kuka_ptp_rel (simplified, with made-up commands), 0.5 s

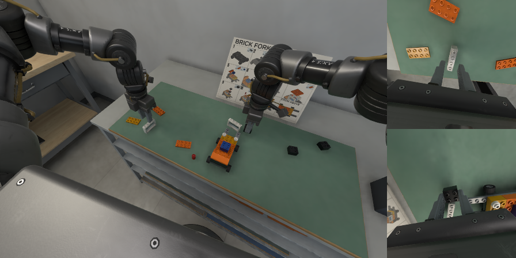R joints 98 1 -112 69 -72 15 72, 592 -57 74, 0 0 -100, -100 6 0, 30. L joints 111 48 -124 111 -69 7 -45, 480 362 95, -1 0 -100, -25 -97 0, 29. Torso joints 776. Base. Head 19 52. Camera 122 25 585, 59 20 -78, 33 -94 0

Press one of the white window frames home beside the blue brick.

R: PTP_REL {A1 5.22, A2 -0.06, A3 -1.71, A4 4.31, A5 1.13, A6 4.15, A7 -15.19}
R: GRIP(0.2)
L: PTP_REL {A1 0.11, A2 0.03, A3 0.02, A4 0.07, A5 -0.07, A6 0.06, A7 0.04}
